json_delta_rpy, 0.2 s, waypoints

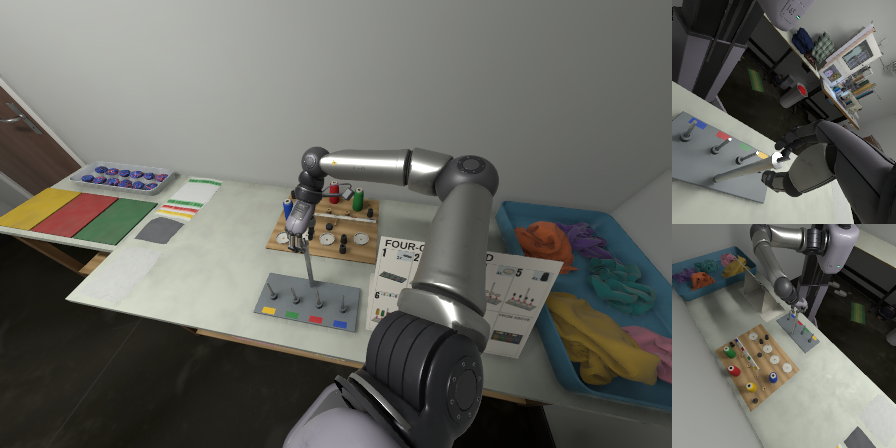R 402 -247 253, 0 -2 -100, -24 97 -1, 29, tips 13 19 104, 20 60 105, 6 60 105, -8 34 55. Base. Head -45 49. Camera 105 -58 716, 46 -47 -75, -71 -70 0

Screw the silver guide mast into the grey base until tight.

{"arm": {"position": {"x": 0.1, "y": 1.7, "z": 0.3}, "rotation": {"roll": 0.7, "pitch": -0.2, "yaw": 36.1}, "thumb": {"thumb_x": 0.1, "thumb_y": -0.1, "thumb_z": 0.0}, "index": {"index_x": 0.0, "index_y": 0.1, "index_z": 0.0}, "middle": {"middle_x": 0.0, "middle_y": -0.5, "middle_z": 0.0}, "ring": {"ring_x": 0.0, "ring_y": 0.0, "ring_z": 0.1}}, "base": {"forward": 0.1, "left": 0.1, "turn_left": 0.0}}
